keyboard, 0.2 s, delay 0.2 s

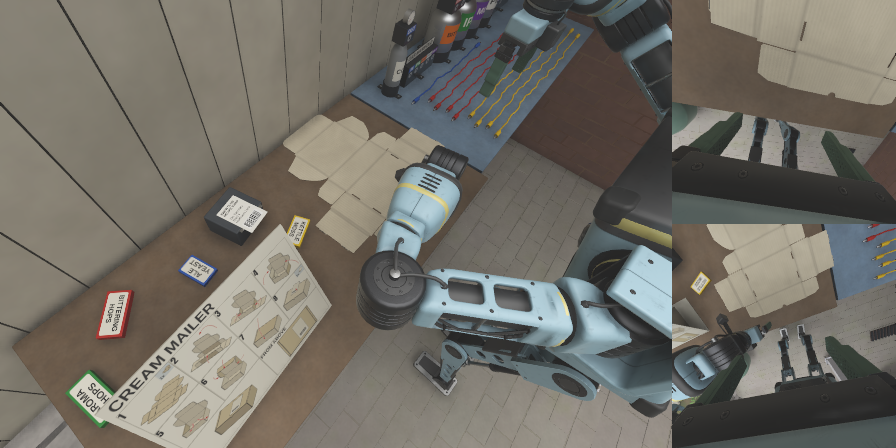R 353 380 574, 0 100 0, 73 0 68, 110. L 286 707 461, 13 99 7, 61 -14 78, 110. Base. Camera 858, 6 86 51, 100 -7 0

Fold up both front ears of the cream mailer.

L> d2 w1 e1 j1
